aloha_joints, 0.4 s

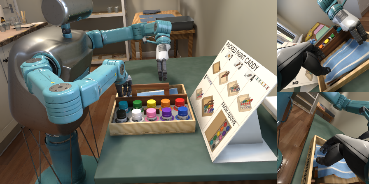R joints 108 52 -92 135 92 -44 7, 389 -52 52, -9 16 -98, 22 97 14, 25, tips 15 27 124, 21 66 125, 4 67 125. L joints 110 29 -80 93 106 -61 -20, 552 9 120, 2 -9 -100, -14 99 -9, 40, tips 15 -20 124, 21 -74 126, 4 -75 125. Torso joints 136. Base. Camera 654 -983 518, -19 89 -42, 98 18 -7
[1.919, 0.512, -1.389, 1.620, 1.855, -1.073, -0.355, 0.41, 0.015, -0.020, 0.124, 0.021, -0.074, 0.126, 0.004, -0.075, 0.125, 1.891, 0.903, -1.603, 2.355, 1.600, -0.759, 0.117, 0.26, 0.015, 0.027, 0.124, 0.021, 0.066, 0.125, 0.004, 0.067, 0.125, 0.136, 0.000, 0.000, 0.000]

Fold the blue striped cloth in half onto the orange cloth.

[1.919, 0.512, -1.389, 1.620, 1.855, -1.073, -0.355, 0.41, 0.015, -0.020, 0.124, 0.021, -0.074, 0.126, 0.004, -0.075, 0.125, 1.854, 0.911, -1.625, 2.357, 1.554, -0.739, 0.109, 0.28, 0.015, 0.026, 0.124, 0.021, 0.067, 0.125, 0.004, 0.068, 0.125, 0.136, 0.000, 0.000, 0.000]
